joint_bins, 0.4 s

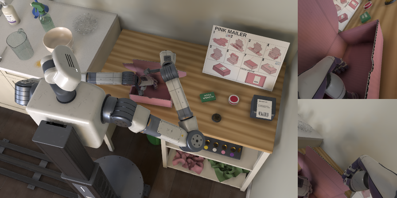R joints 1 55 12 136 53 -66 20, 475 -286 1106, 36 13 -92, 89 25 38, 0, tips 13 42 123, 22 50 125, 4 53 124, -13 51 122, -28 53 109. L joints 46 0 -83 79 22 -58 41, 469 -185 817, 1 0 -100, -73 69 -1, 73, tips 15 -3 125, 21 -91 126, 4 -91 126, -13 -91 121, -28 -93 108. Torso joints 768. Base. Camera -503 -559 2399, 49 19 -85, 26 -96 -7

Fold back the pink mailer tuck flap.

98 122 150 121 158 164 80 1 128 132 126 128 126 127 128 127 128 128 128 128 128 128 128 128 128 128 127 128 128 128 200 128 129 128 128 128 128 129 129 127 128 128 128 128 128 128 128 128 128 128
